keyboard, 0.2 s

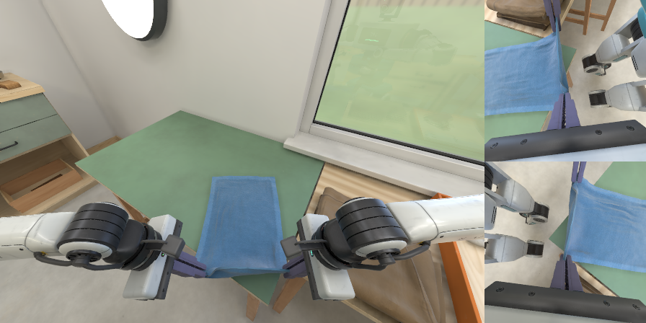R 112 467 139, -20 97 9, 1 -9 100, 3. L -102 467 140, 38 92 9, 1 9 -100, 3. Base. Head 0 41. Camera 529, 0 66 75, 100 0 0

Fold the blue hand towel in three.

R> x3 L> s1 x3
